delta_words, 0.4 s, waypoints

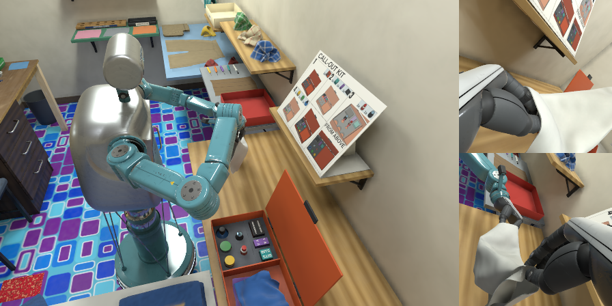R 24 678 843, -1 100 7, 38 -6 92, 0, tips 13 45 122, 20 56 125, 4 56 124. L 23 811 998, -16 8 -98, -99 -7 15, 0, tips 15 -39 126, 22 -50 126, 5 -46 125. Base. Camera 1012, 0 66 75, 100 0 0

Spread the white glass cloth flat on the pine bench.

R left 5 down 35 near 6 tipnear 4 ccw 10 tipright 2 open 1t505519490i499483493m501492496 L left 7 up 31 away 29 tipaway 15 cw 8 tipright 6 open 1t504466484i497522490m500508495 B500500500
